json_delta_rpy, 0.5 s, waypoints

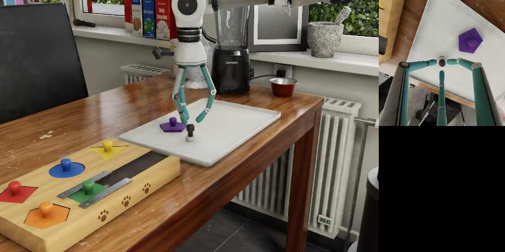R 560 -232 69, 0 0 -100, 1 -100 0, 30, tips 0 -22 199, 19 11 200, -18 10 199. Base. Camera -46 581 430, 56 -75 -35, -80 -60 0

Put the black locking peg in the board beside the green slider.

{"arm": {"position": {"x": 0.1, "y": -1.4, "z": -10.4}, "rotation": {"roll": -0.1, "pitch": 0.1, "yaw": -0.1}, "thumb": {"thumb_x": 0.0, "thumb_y": 1.0, "thumb_z": 0.0}, "index": {"index_x": -1.5, "index_y": -0.4, "index_z": 0.0}, "middle": {"middle_x": 0.4, "middle_y": -0.2, "middle_z": -0.2}}, "base": {"forward": 0.0, "left": -0.1, "turn_left": 0.0}}
